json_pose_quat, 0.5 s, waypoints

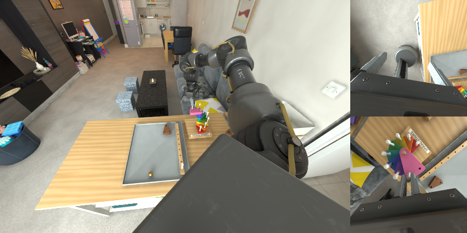R 476 -603 241, -15 -5 -99, -34 94 0, 11. L 450 300 429, 0 0 -100, 44 -90 0, 110. Base. Head -45 45. Camera 107 -57 756, 50 -50 -71, -71 -71 0
{"right": {"position": [0.476, -0.603, 0.241], "rotation": [0.079, 0.170, -0.982, 0.013], "gripper": 0.011}, "left": {"position": [0.450, 0.300, 0.429], "rotation": [0.002, 0.974, 0.228, 0.000], "gripper": 0.110}, "base": [0.000, 0.000, 0.000], "head": [-0.785, 0.784]}

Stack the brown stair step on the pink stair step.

{"right": {"position": [0.476, -0.604, 0.240], "rotation": [0.079, 0.170, -0.982, 0.012], "gripper": 0.029}}
